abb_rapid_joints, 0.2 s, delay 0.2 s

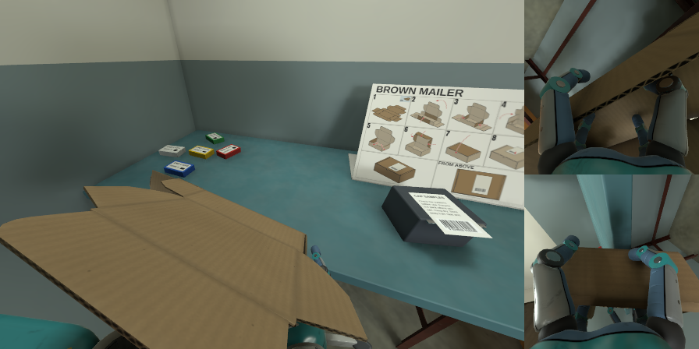R joints 36 9 -104 90 -47 -80 -13, 329 52 797, 89 38 -24, -45 75 -48, 94, tips 0 -62 123, 39 0 123, 0 45 123, -40 0 123. L joints 2 34 -72 103 -61 -67 12, 329 188 755, 93 1 -37, -2 100 -1, 80, tips 0 47 122, 47 0 123, 0 -47 123, -57 0 123. Torso joints 506. Base. Head 21 35. Camera 155 31 1118, 77 29 -56, 35 -94 0
T_ROB_R: MoveAbsJ [36.0,9.2,-104.3,89.8,-47.1,-79.9,-13.0], vmax, fine, tool0;
T_ROB_R: g_MoveTo 93.5;
T_ROB_R: Set_thumb [0.0,-62.3,122.9];
T_ROB_R: Set_index [39.3,0.0,123.4];
T_ROB_R: Set_middle [0.0,44.7,123.5];
T_ROB_R: Set_ring [-40.0,0.0,123.0];
T_ROB_L: MoveAbsJ [2.5,33.9,-71.8,103.5,-61.1,-67.4,12.4], vmax, fine, tool0;
T_ROB_L: g_MoveTo 80.4;
T_ROB_L: Set_thumb [0.0,47.0,122.5];
T_ROB_L: Set_index [46.6,0.0,123.2];
T_ROB_L: Set_middle [0.0,-46.8,122.8];
T_ROB_L: Set_ring [-57.1,0.0,123.0];
Set_torso [505.6];
Set_base [0.0,0.0,0.0];
Set_head [20.7,34.5];

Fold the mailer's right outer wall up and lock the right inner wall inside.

T_ROB_R: MoveAbsJ [35.3,8.3,-104.3,88.2,-46.6,-80.5,-12.1], vmax, fine, tool0;
T_ROB_R: g_MoveTo 73.0;
T_ROB_R: Set_thumb [0.0,-41.6,123.2];
T_ROB_R: Set_index [38.3,0.0,123.4];
T_ROB_R: Set_middle [0.0,44.3,123.6];
T_ROB_R: Set_ring [-40.9,0.0,123.0];
T_ROB_L: MoveAbsJ [4.1,33.9,-70.3,103.0,-57.9,-66.3,11.2], vmax, fine, tool0;
T_ROB_L: g_MoveTo 78.9;
T_ROB_L: Set_thumb [0.0,46.2,123.3];
T_ROB_L: Set_index [46.7,0.0,123.4];
T_ROB_L: Set_middle [0.0,-46.6,123.4];
T_ROB_L: Set_ring [-64.1,0.0,122.6];
Set_head [20.6,34.6];
